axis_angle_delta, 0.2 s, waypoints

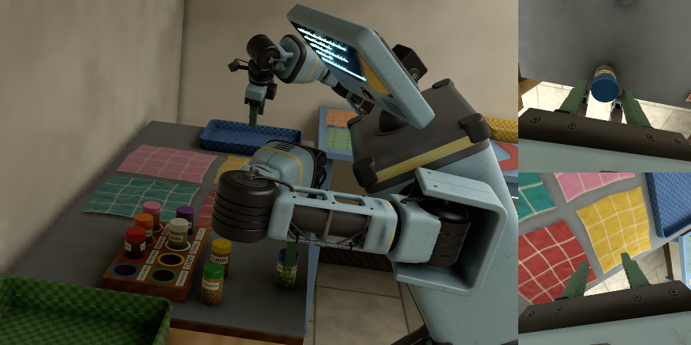R 449 -461 230, 2 -35 -94, -18 -92 34, 54. L 309 36 79, 1 0 -100, -1 -100 0, 57. Base. Camera 329 1273 720, 5 -93 -35, -99 -9 11

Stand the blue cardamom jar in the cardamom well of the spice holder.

right position: 0.0 0.0 0.0
left position: 0.0 0.0 -1.4
